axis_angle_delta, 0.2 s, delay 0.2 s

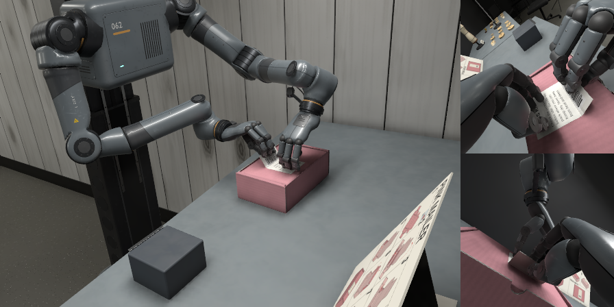R 519 75 110, 77 2 -64, 64 1 77, 1, tips 17 35 124, 24 52 125, 6 53 124, -13 51 121. L 592 76 97, -8 -1 -100, -3 100 -1, 25, tips 15 -24 124, 25 -67 125, 6 -65 124, -14 -67 121. Base. Camera 1158 -808 627, -60 68 -43, 77 63 -8

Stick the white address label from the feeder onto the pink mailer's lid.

right position: 0.5 0.0 0.3; rotation: 0.18 0.98 0.00 0.2; gripper: 1.8; thumb: 0.1 -0.6 -0.1; index: 0.1 0.9 0.0; middle: 0.0 0.8 0.0; ring: -0.1 0.9 0.0
left position: 0.1 0.2 -1.3; rotation: 0.60 0.79 0.14 1.3; gripper: 3.3; thumb: 0.2 -0.1 0.0; index: 0.0 0.0 0.0; middle: 0.0 -1.7 0.6; ring: 0.0 0.0 0.0
base: 0.0 0.0 0.0
